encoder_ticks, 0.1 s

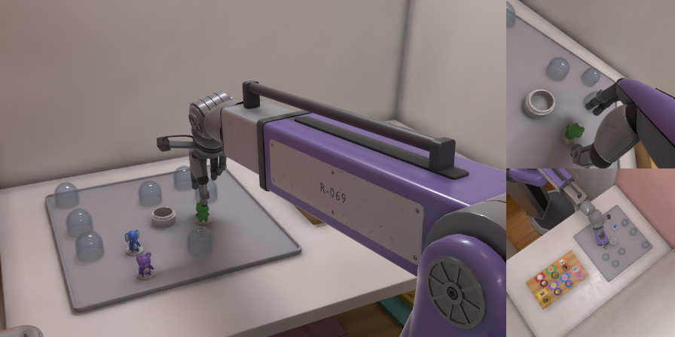R joints 30 84 102 -15 -49 25, 637 -363 79, 0 0 -100, 66 -75 0, 57, tips 15 12 122, 24 83 123, 6 83 123, -9 31 78, -19 32 70. Torso joints 641. Base. Camera 60 447 605, 44 -78 -43, -87 -49 0
2388,3003,102,1877,1486,2336,57,15,12,122,24,83,123,6,83,123,-9,31,78,-19,32,70,641,0,0,2048

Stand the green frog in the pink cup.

2388,2999,103,1876,1490,2338,56,15,14,122,24,83,123,6,81,123,-9,31,78,-18,33,71,641,0,0,2048
